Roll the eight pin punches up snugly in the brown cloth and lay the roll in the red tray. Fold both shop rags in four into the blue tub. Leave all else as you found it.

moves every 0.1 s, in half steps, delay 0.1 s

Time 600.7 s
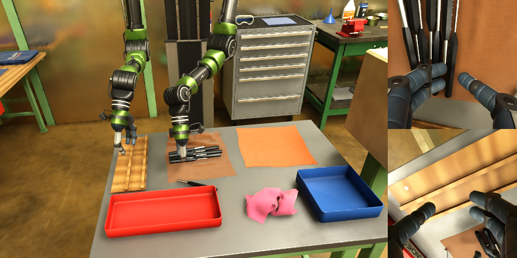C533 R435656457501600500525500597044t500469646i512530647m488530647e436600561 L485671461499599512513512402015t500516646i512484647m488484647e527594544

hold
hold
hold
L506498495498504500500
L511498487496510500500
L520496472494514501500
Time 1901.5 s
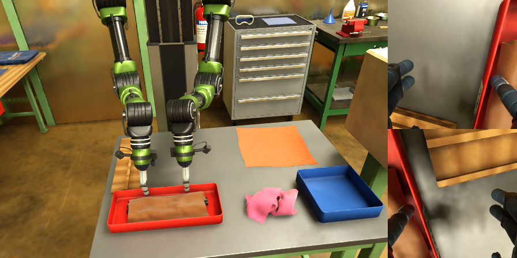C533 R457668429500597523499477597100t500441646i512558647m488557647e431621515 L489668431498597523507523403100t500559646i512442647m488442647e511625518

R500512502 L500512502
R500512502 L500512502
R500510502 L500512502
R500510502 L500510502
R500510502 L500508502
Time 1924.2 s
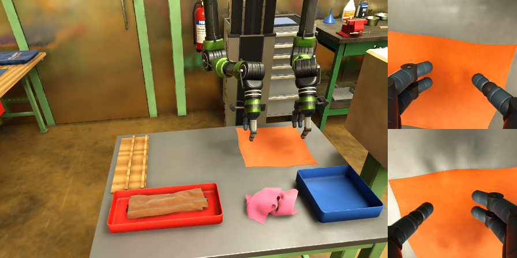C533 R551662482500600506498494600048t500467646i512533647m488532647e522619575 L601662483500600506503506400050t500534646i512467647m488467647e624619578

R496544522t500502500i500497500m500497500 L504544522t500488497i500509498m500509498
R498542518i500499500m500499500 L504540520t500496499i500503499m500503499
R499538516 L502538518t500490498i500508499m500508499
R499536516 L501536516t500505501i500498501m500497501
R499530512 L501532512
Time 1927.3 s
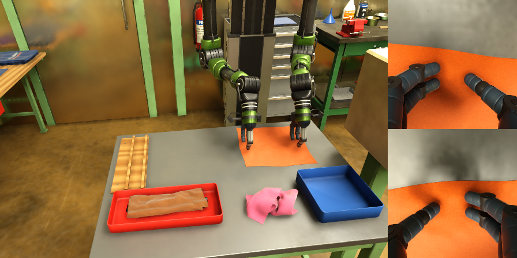C533 R550678487500600502498498600030t500476645i512523646m488523647e518620584 L602678488500600502502502400029t500523645i512477646m488478646e627620587

Rt500509497i500493498m500492498 Lt500501501i500500501m500499501
Rt500506499i500494499m500495499 Lt500500501i500501500m500501500
Rt500492503i500505502m500506502 Li500500501m500499501
Rt500492504i500505503m500506503 Lt500497499i500502499m500503499
Rm500505502 Lt500491497i500507498m500508498
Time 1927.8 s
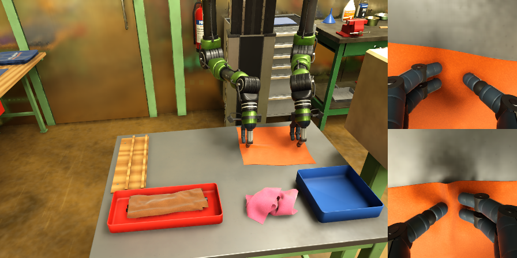C533 R550678487500600502498498600017t500483644i512517645m488517645e518620584 L602678488500600502502502400026t500522645i512479647m488479647e627620587

Rt500498501 Lt500486495i500511497m500512497
Rt500498500 Lt500502501i500499501m500498501
Rt500500501i500499500m500499500 Lt500506503i500497502m500496502
R500502502502500500500 L498500502502500500500t500507503
R500502502504500500500t500504499i500497499m500497499 L498500502504500500500t500500501i500501500m500501500
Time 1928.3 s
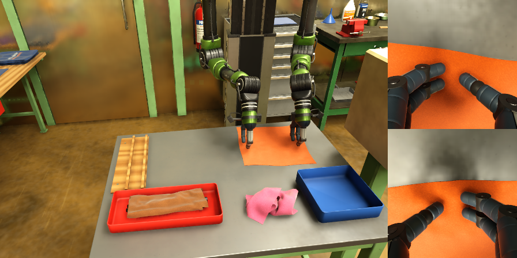C533 R550678487500600502498498600021t500480646i512519646m488519647e518620584 L602678488500600502502502400019t500518645i512482646m488483647e627620587

R500502502506500499500t500513495i500490497m500490497 L500500502506500499500t500494498i500505498m500506498
R498502502508500499500t500520491i500484494m500484494 L500500500506500501500t500487495i500510496m500511496
Rt500519491i500484494m500484494 L500500500506500501500t500481491i500515494m500515494
R500498500506500499500t500513494i500488496m500488496 Lt500502502i500499502m500499502
L500498502504500500500t500505505i500497504m500498504
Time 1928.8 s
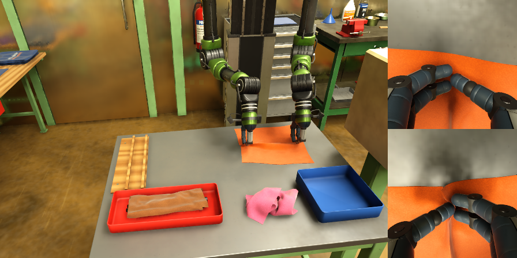C533 R550678487500600506498494600000t500494640i512507643m488508643e519620582 L602678488500600506502506400000t500504639i512493642m488494642e627620585

R500500502504500502500 L500498502504500500500i500497504m500498504
Rt500512494i500490496m500489496 Lt500499502i500502501m500503501
Rt500513494i500489496 L500500502t500497501i500505500m500506500
Lt500496501i500505500m500506500
Rm500488495 Lt500496500i500505500m500506500
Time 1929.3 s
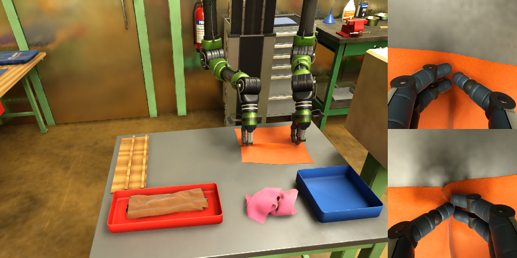C533 R550678487500600508498492600000t500494641i512506644m488507644e519619581 L602677488500600508502508400000t500508645i512492647m488494647e626620584

Rt500514493i500489495 Lt500495500i500505500m500505499
Ri500488495 Lt500495500i500505500m500504499
Lt500498499i500502499
Lt500489494i500510495m500512495
Rm500487495 Lt500481489i500516492m500518491
Lt500477486i500519490m500521489
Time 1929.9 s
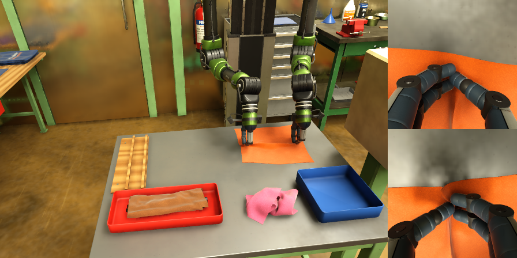C533 R550678487500600508498492600000t500494642i512506644m488508644e519619581 L602677488500600508502508400000t500504645i512496647m488497647e626620584

Lt500479487i500517491
Lm500518490
R500498502t500509496i500493497m500492497 L498498502496500500500t500489493i500509495m500510494
R500498502498500500500t500498501i500503500m500502500 L498496502494500501500t500498498i500502498m500502497
Rt500488504i500511502m500510502 L496494504490500499500t500514502i500487501m500486500
R500498500i500510502m500509502 L496492504490500499500t500506502i500495501m500494501
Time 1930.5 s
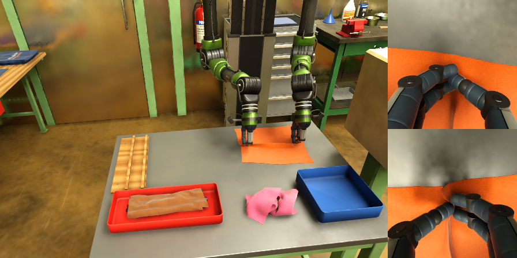C533 R550678487500600508498492600000t500494642i512507645m488507645e519619581 L602678488500600507502507400000t500503644i512498646m488499646e626620585

R500498500498500498500t500486503i500512502m500512502 L496492504t500513502i500488501m500487501
Rt500491502i500505501m500505501 L498494504t500505500i500495500m500495500
R498500500t500488501i500506500m500507500 L496496502498500500500t500511500i500488500m500488500
R498502498498500500500i500503500m500503500 L496498502t500503500i500497500m500496500
Rt500488500i500506500m500506500 L496498502t500509500i500490500m500490500
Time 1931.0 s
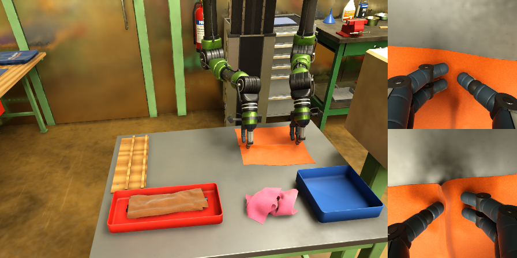C533 R550677487500600506498494600024t500479645i512520647m488520647e519619582 L601676489500600502502502400014t500516645i512485646m488485647e627620587

R500502498t500491500 L498498504t500504500i500496500m500496500
Rt500491500i500505500m500505500 L498498504t500509500i500491500m500491500
Rt500491500i500506500m500505500 L498498504t500503500i500497500m500497500
R500502500m500504500 L498498504t500507500i500492500m500492500
R500500500498500500500t500494500i500504500m500504500 Lt500503500i500496500m500496500
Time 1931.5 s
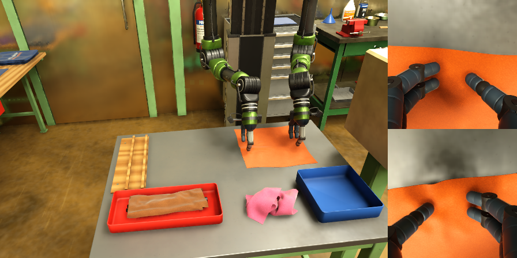C533 R550677486500600505498495600044t500466645i512527647m488527647e519619582 L600676489500600502502502400034t500526646i512475647m488475647e627620588

R498498500m500503500 L498498502t500507500i500493500m500493500
R496496502496500500500i500503500m500504500 L498498502
R496494504496500500500
R497492506494500501500t500503501
Rt500505501
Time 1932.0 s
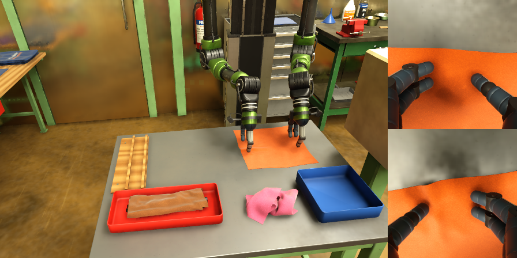C533 R550677486500600504498496600054t500461645i512532647m488532647e519620582 L600676489500600502502502400049t500534646i512468647m488468647e627620588

Rt500505500
hold
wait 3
R500500500
R502500500
hold
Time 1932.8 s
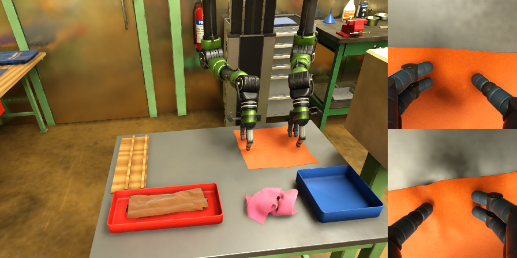C533 R550676486500600502498498600050t500466645i512533647m488533647e518620584 L600676489500600502502502400050t500534646i512467647m488467647e627620588

hold
R500500502
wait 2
R502500496500496500500 L500500502500496500500
R503498492500492500500 L502500500500492500500
R505498486500488500500 L504502498500488500500
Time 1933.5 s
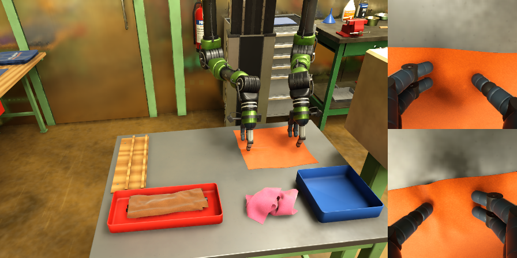C533 R550677486500600502497498600050t500466645i512533647m488533647e518620583 L600676489500600502503502400050t500534646i512467647m488467647e627620588

R505500486500488500500 L504504498500488500500
R503502490 L502506500
R502504496 L502506500
R500504500 L500506502
R500506502 L500506502
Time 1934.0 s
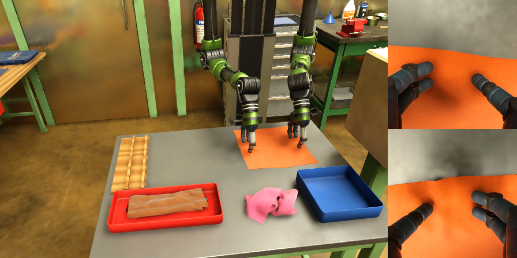C533 R551677484500600502491498600050t500466645i512533647m488533647e519619581 L601677489500600502509502400050t500534646i512467647m488467647e627620587

R500506502 L500506502
R500506502 L500508502
hold
hold
hold
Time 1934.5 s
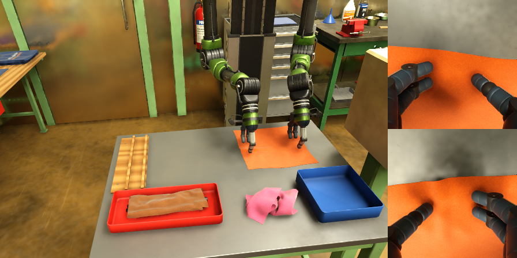C533 R551678484500600502491498600050t500466645i512533647m488533647e519619581 L601678488500600501509501400049t500533645i512467647m488467647e627620587

Rt500503500i500497500m500497500 Lt500497500i500502500m500503500
Rt500509499i500493499m500493499 Lt500493499i500506499m500506499
Rt500514497i500488498m500488498 Lt500488497i500510498m500510498
Lt500490498
Rt500506499
Rt500501501i500497500m500497500 Lt500499501i500502501m500502501
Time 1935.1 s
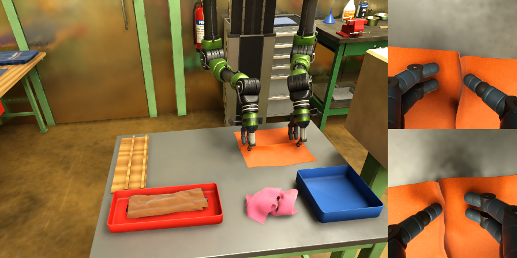C533 R551678484500600502491498600026t500479643i512522645m488523645e519619581 L601678488500600502509502400029t500522643i512476645m488476645e627620587

Ri500499501m500499501
Rt500496501i500503501m500503501 Lt500504502i500498501m500498501
Rt500492502i500507502m500506502 Lt500507502i500496501m500495501
Rt500491502i500508502m500507502 Lt500508502i500495501
Rt500492502i500507501m500507501 Lt500508502i500495501m500495501
Rt500494501i500506501m500506501 Lt500507502i500496501m500496501
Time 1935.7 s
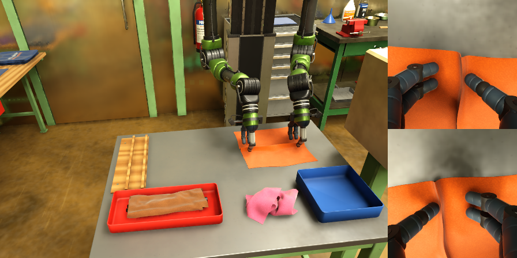C533 R551678483500600502491498600035t500473645i512526646m488525646e519619581 L601678488500600502509502400035t500526644i512474646m488473646e627620587

Rt500494501i500505501 Lt500507502i500496501
Rm500503500 Lm500497501
Rt500502500i500498500m500498500 Lt500499500i500502500m500502500
Rt500510498i500493499m500492499 Lt500493499i500506499m500506499
Rt500518495i500487497m500486497 Lt500488497i500510498m500510498
Rt500519494i500485496m500485496 Lt500487497i500510498m500510498
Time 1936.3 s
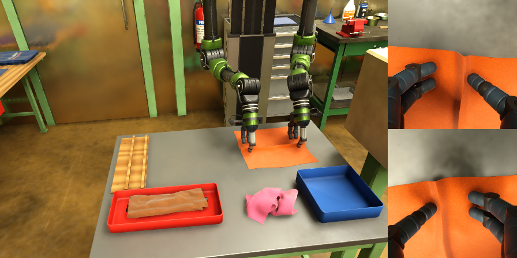C533 R551678483500600502491498600037t500473645i512527646m488527646e519619581 L601678488500600501509501400037t500527645i512473646m488473647e627620587

Rt500512497i500489498 Li500508499m500508499
Rt500503501i500496500m500496500 Lt500497500i500504500m500504500
Rt500497503i500500502m500500502 Lt500500501i500501501
Ri500502502m500502502 Lt500502502i500499501m500499501
Rt500493502i500505502m500505502 Lt500505502i500497501m500497501
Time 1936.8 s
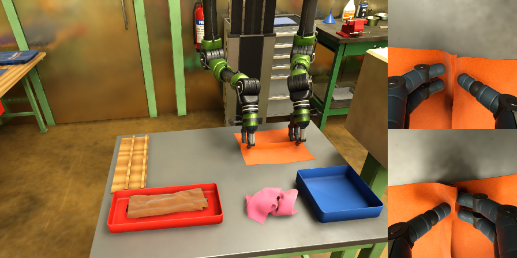C533 R551678484500600502491498600008t500489642i512514644m488514644e519619581 L601678488500600502509502400015t500515643i512483645m488483645e627620587

Rt500489503i500509502m500509502 Lt500508502i500494501m500494501
Rt500489502i500510502m500509502 Lt500509502i500494501m500494501
Rt500490502i500509502m500509502 Lt500509502i500494501m500494501
Rt500492501i500507501m500507501 Lt500509502i500495501m500495501
Rt500494501 Lt500508502i500496501m500496501
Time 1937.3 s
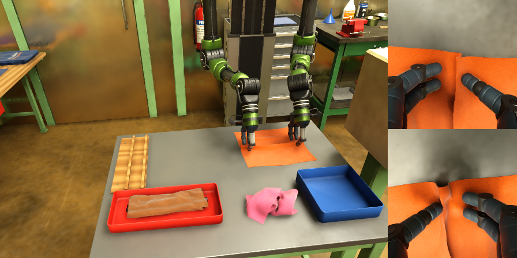C533 R551678484500600502491498600027t500478645i512522646m488522646e519619581 L601678488500600502509502400026t500521644i512478646m488478646e627620587

Rt500495501i500504501m500504501 Lt500507502i500497501
Rt500498500i500502500m500501500 Lt500506502i500498501
Rt500505499i500496499m500495499 Lt500499500i500502500m500502500
Rt500512497i500490498m500490498 Lt500493498i500506498m500507498
Rt500518494i500486496m500486496 Lt500488496i500510497m500510497
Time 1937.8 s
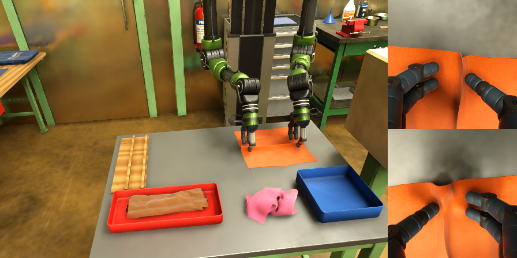C533 R551678484500600502491498600030t500476644i512524646m488523646e519619581 L601678488500600501509501400032t500525645i512475646m488475647e627620587

Lt500490497i500508498m500508498
Rt500505499i500495499m500495499 Lt500496500i500503500m500503500
Rt500498503i500500502m500500502 Lt500501501m500500501
Rt500495503i500502502m500502502 Lt500503502i500498502
Rt500496503i500502502m500502502 Lt500503502
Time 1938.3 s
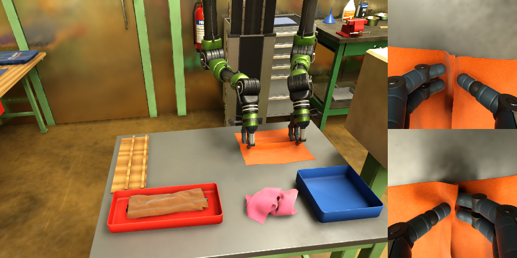C533 R551678484500600502491498600006t500489642i512512644m488512644e519619581 L601678488500600502509502400014t500515643i512484644m488484645e627620587

Rt500497502 Lt500503502m500498501
Rt500498502i500502502m500503502 Li500498501m500498501
Rt500498501m500502501
Rt500498501 Lt500503501m500499501
hold
Li500498501m500499501
R500504500502500500500t500496501i500503501m500503501 Lt500504502i500497501m500498501
Rt500495501i500505501m500505501 L500504502502498500500
R500504500504500500500t500494501i500506501m500506501 Lt500504502
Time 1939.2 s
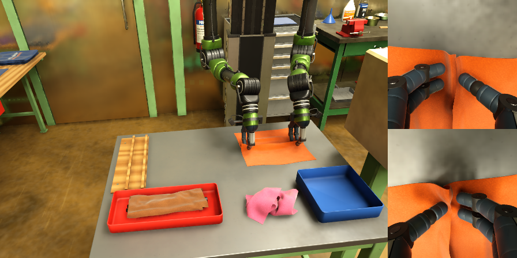C533 R551678484500600502491498600011t500485644i512514646m488514646e519619581 L601678488500600502509502400018t500517644i512482646m488482646e627620587

Rt500496501i500504501m500503501 L500504502504500502500t500502501m500499500
R500504502504500500500m500502501 L500504502504500502500t500497499i500504499m500504499
R500504502504500500500 L500504502506500501500t500491497i500508498m500508498
Rt500507498i500494498m500494498 Lt500484493i500514495m500514495
R498504504504500502500t500515494i500487495m500487495 L500502502504500500500t500483492i500515494m500515494
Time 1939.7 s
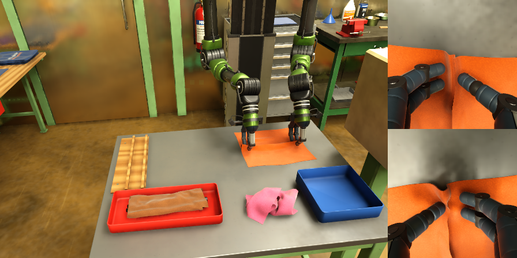C533 R551678483500600504491496599018t500483644i512518646m488518647e520619580 L601678488499600504510504401012t500514643i512484645m488485645e627620586

R498504504504500502500t500520490i500483493m500483493 L500500502504500500500t500487494i500512496m500512496
Rt500515493i500487495m500487495
R500498502502500500500t500511495i500490497m500489496 Li500510497m500510497
Lt500488495m500510496
Li500510496m500511496
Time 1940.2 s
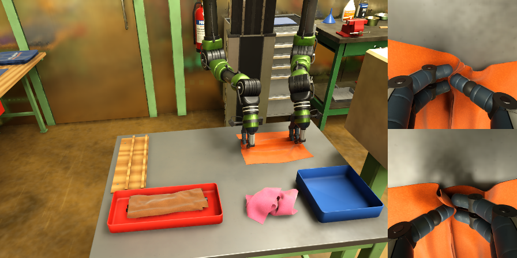C533 R551678483499600506491494599000t500493640i512507643m488508643e520619579 L601678489499600506510506401000t500506640i512492643m488492644e626620585

Rt500512494i500490496m500489496 Lt500487494
Li500511495
Rt500513494 Lm500512495
hold
Rm500488495
Ri500490496
Ri500489496 Li500512495
hold
Rt500514494 Lt500487493
Rt500514493i500489495
R500500502m500487495
R500496502t500514493 L500494502
R500490502 L500488502
R500482502498500500500i500488495m500487494 L500480502498500500500
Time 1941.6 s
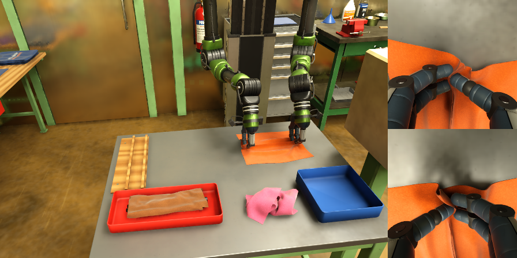C533 R551678483499600507491493599000t500493642i512507644m488508645e520619578 L601678489499600507510507401000t500506641i512492644m488492644e626620585

R500472504m500487494 L498472502
R500466504t500515493 L498464502
R500462504498500500500 L498460504498500500500
R500460504m500487494 L500458504498502500500
R501456506498502500500t500515492i500487494m500486494 L500456504498504500500
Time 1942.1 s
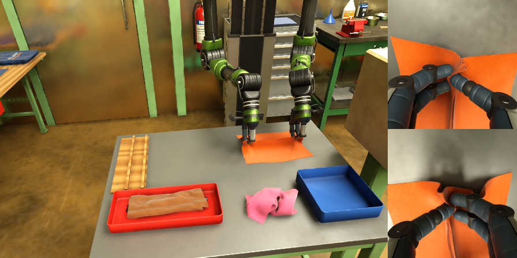C533 R551672484499600505491495599000t500494642i512507644m488508645e520619579 L601672489499600505510505401000t500506641i512492644m488492644e626620585

R501452508498504500500 L500452502
R501450510498506500500 L502450502498504500500
R501446512 L502446504498504500500
R501444514498504500500 L502446504498506500500
R501444516498504500500 L503446506
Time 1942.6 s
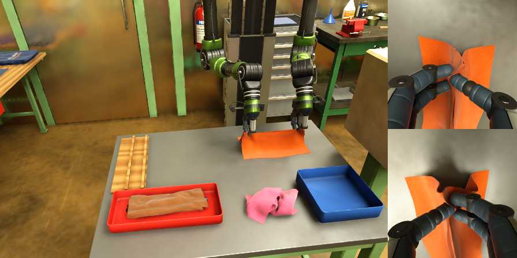C533 R551663485499600504493496600000t500494642i512507644m488507645e520619580 L601663489499600504507504400000t500506641i512492644m488492644e627620586

R501446516498506500500 L503446506500504500500
R501448516 L503446506500504498500
R503446516500504500500 L503446506
R504446518500504500500 L503446508
R504444518500506500500 L503444510500502500500
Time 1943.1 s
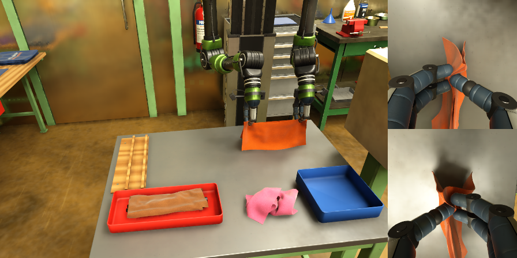C533 R552652488500600503496497600000t500494642i512506644m488507645e520619581 L601652490500600504504504400000t500506641i512492644m488492644e626620585

R502448520 L503446510
R502452518502506500500 L505452510
R501462516 L503462508
R503472512500504500500 L503472506500502500500
R501484508
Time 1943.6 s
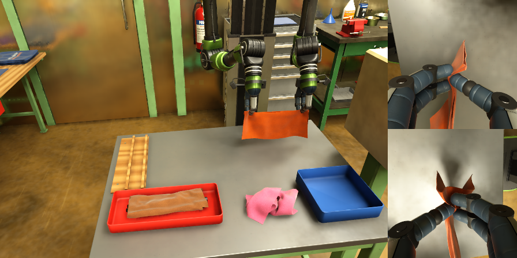C533 R552643491500600503500497600000t500494642i512506644m488507645e520619580 L602643491500600503503503400000t500506641i512492644m488492644e626620583

R500492504500502500500
hold
R500498502
L500498502
hold
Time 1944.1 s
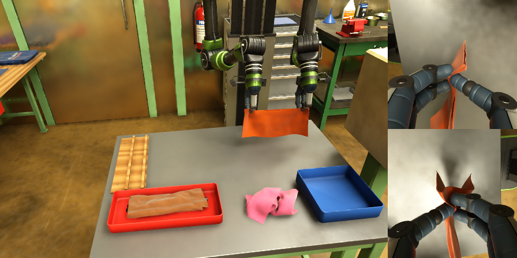C533 R552641491500600503501497600000t500494642i512506644m488507645e520619580 L602641491500600503502503400000t500506641i512492644m488492644e626620583

hold
hold
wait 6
R499500508 L501500508
R499502514 L501504514
R500508524500502500500 L500508524
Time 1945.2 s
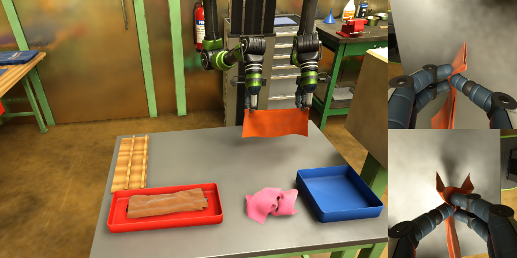C533 R552641492500600503501497600000t500494642i512506644m488507645e520619580 L602641492500600503502503400000t500506641i512492644m488492644e626620583

R503510532 L501510532
R503514538 L501512536
R503516540 L503516538
R503520538500502500500 L503518534
R503520532 L502520528
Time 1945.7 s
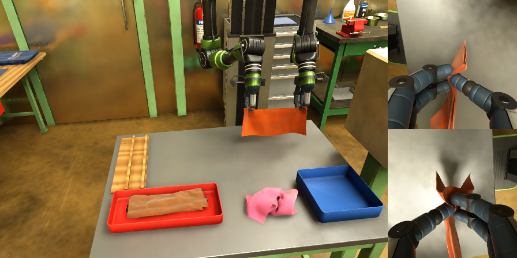C533 R553644498500600503502497600000t500494642i512506644m488507645e518620585 L602644498500600503502503400000t500506641i512492644m488492644e628620588

R502522524 L501522516
R501522516502502500500 L501524510502500500500
R501524512504502500500 L502524504
R503524506504504500500 L502524502504500500500
R502522502504504500500 L502522498504500502500
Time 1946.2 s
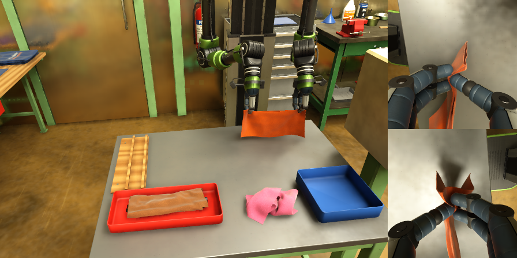C533 R553649502500600505503495600000t500494642i512506644m488507645e516620589 L603649500500600504502504400000t500506641i512492644m488492644e629620593

R501518494504504500500 L501518492506500501500
R501514486506502499500 L501514484
R500512480506502499500 L500512476506500499500
R500512476506502499500 L499512470506500499500
R500514472506502499500 L499512468506500499500
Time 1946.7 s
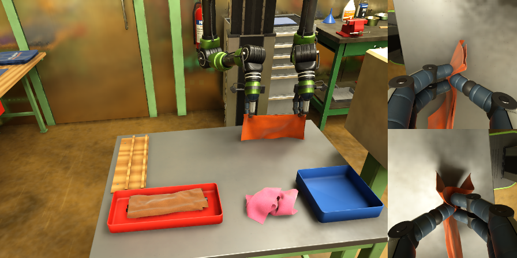C533 R554652500500600508505492600000t500494642i512506644m488507645e517620587 L603652497500600508502508400000t500506641i512492644m488492644e628620590

R499514468508502499500 L499514466508500499500
R499514466510500499500 L499514464510500499500
R499514464510500499500 L501516462510500501500
R499516460512500499500 L500516458512500501500
R498518458512500499500 L500518458512500501500
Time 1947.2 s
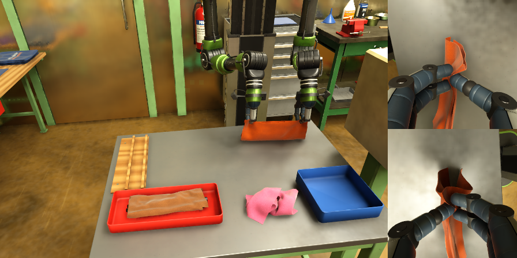C533 R554655493501599514506486599000t500494642i512506644m488507645e520619580 L603655490500599515502515401000t500506641i512492644m488492644e625620581

R500518456512500499500 L498518458512500501500
R498522456512500499500 L500522458512500499500
R500526458512500499500 L500524458512500499500
R498530458512500499500 L500530458512500499500
R500532458510500499500 L500532458512500501500
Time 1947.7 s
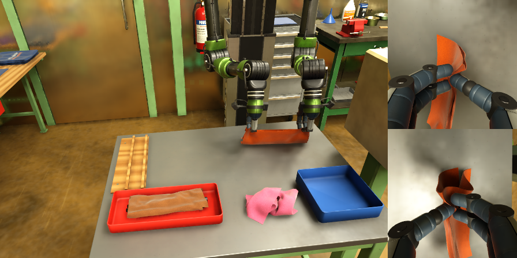C533 R554660484501597523506477597000t500494642i512506644m488507645e524617569 L603660481500597523502523403000t500506641i512492644m488492644e623618569

R498532458510500499500 L498534458510500501500
R499532460510500499500 L499532460510500501500
R499532462512500499500 L499532462510500501500
R499532464512500499500 L499532464512500501500
R499530466512500499500 L499532466512500501500
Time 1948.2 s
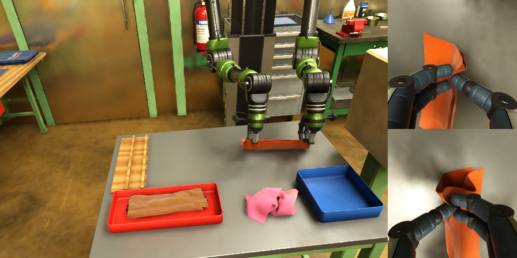C533 R553667476502595531506468595000t500494642i512506644m488507645e526614558 L603667473499595531502531405000t500506641i512492644m488492644e621615558

R499530468512500499500 L499530468512500499500
R499528470512500499500 L499526470512500499500
R498524472510500499500 L500524472510500499500
R498520476508500499500 L500520476508500501500
R498518478506500499500 L500518478506498501500
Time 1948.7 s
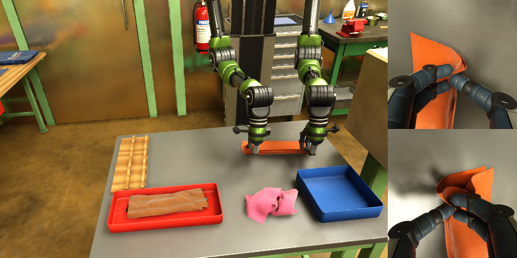C533 R553673469502592540506460592000t500494642i512506644m488507645e529609548 L603673467499592540502540408000t500506641i512492644m488492644e619611547

R498516482 L500516480504498500500
R498514482504500500500 L498512482504500500500
R499510484 L499510486504500500500
R499506488504500500500 L499506488
hold
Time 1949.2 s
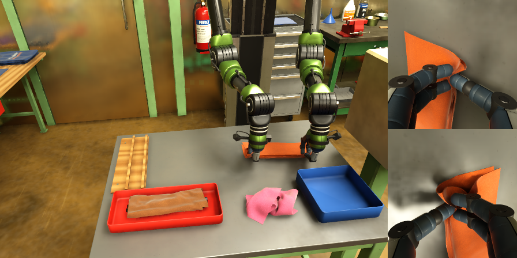C533 R553676465503590543505457590000t500494642i512507644m488507645e530606541 L603676463499590543502543410000t500506641i512492644m488492644e618607540

R500500498
L500500502500500500500
hold
hold
hold
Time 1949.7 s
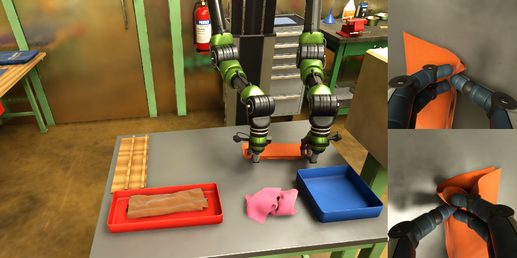C533 R553676465503590544505456590000t500494642i512507644m488507645e530604539 L603676462499590544502544410000t500506641i512492644m488492644e618606538

R500498500494500501500t500513493i500489495m500488494 L500498500494500501500t500489495i500510496m500510496
R500498498488500501500t500504498i500497498m500496497 L500498498488500499500t500498499i500502499m500503499
R500496498484500501500t500491502i500508501m500507500 L500496496484500499500t500509503i500493501m500493501
R500496496482500502500t500489503i500509502m500508501 L500496496482500500500t500512504i500491502m500491502
R499496494478500502500t500484503i500513502m500513502 L499496494480500500500t500515504i500488502m500488502
R499498492476500502500t500492502i500507501m500507502 L499498494478500500500t500508502i500493502m500493502
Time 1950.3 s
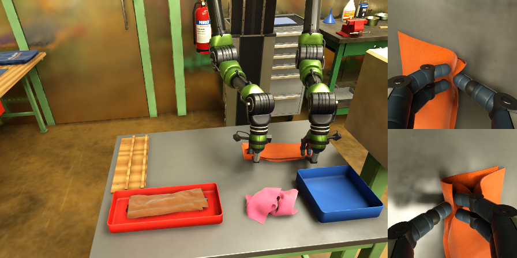C533 R553676464502593537506463593007t500488644i512512645m488512645e530607542 L603676461499593537503537407008t500512644i512487645m488488645e618608542

R499498492476500502500t500494501i500506501m500506501 L499498492476500498500t500506501i500495501m500494501
R499498492476500502500t500496500i500505500m500505500 L499498492474500498500t500504500i500496500m500496500
R499498492474500500500 L499498492474500498500m500496500
R499498494474500500500t500498500 L499498492474500500500
R499498492478500500500 L499498492478500500500m500499500
